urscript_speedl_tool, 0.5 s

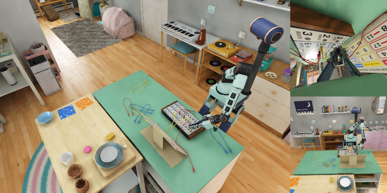R 302 1240 941, -73 64 24, -31 0 -95, 8. Base. Camera 1342, -4 68 73, 100 6 0

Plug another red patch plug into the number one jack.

speedl(in_tool([0.022, 0.000, 0.015, 0.00, -0.04, 0.00]), a=5)
rq_move(255)
set_base([0.000, 0.000, 0.000])
